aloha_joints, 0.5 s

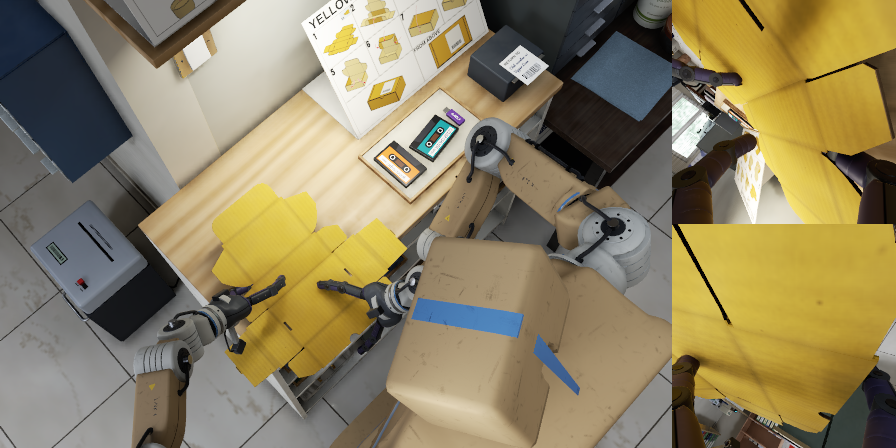R joints 70 20 -123 114 -2 -52 -40, 330 -2 -23, 45 53 -72, -88 15 -45, 126, tips 0 -83 142, 0 74 147. L joints 68 32 -89 73 -31 25 4, 474 64 50, 10 -84 -54, 67 46 -59, 52, tips 0 36 146, 0 -33 147. Torso joints 483. Base. Camera -8 224 1347, 33 -24 -91, -69 -72 -6
[1.185, 0.559, -1.551, 1.282, -0.542, 0.437, 0.063, 0.41, 0.000, 0.036, 0.146, 0.000, -0.033, 0.147, 1.216, 0.341, -2.148, 1.992, -0.036, -0.913, -0.701, 1.00, 0.000, -0.083, 0.142, 0.000, 0.074, 0.147, 0.483, 0.000, 0.000, 0.000]

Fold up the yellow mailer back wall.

[1.220, 0.624, -1.604, 1.412, -0.502, 0.405, -0.151, 0.39, 0.000, 0.032, 0.146, 0.000, -0.033, 0.147, 1.207, 0.346, -2.147, 1.962, -0.044, -0.873, -0.691, 0.98, 0.000, -0.067, 0.148, 0.000, 0.074, 0.147, 0.482, 0.000, 0.000, 0.000]
